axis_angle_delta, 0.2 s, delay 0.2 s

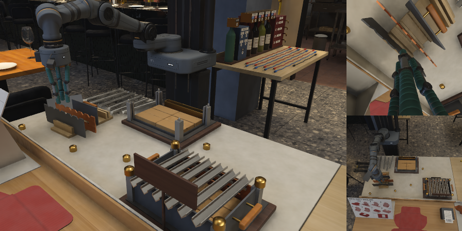R 712 54 138, -1 0 -100, -100 -9 1, 23. Base. Camera 1200 1071 544, -67 -61 -41, -67 74 0

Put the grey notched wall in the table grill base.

position: 0.5 -0.3 -0.9; rotation: -0.38 -0.92 0.02 0.6
base: 0.0 0.0 0.0
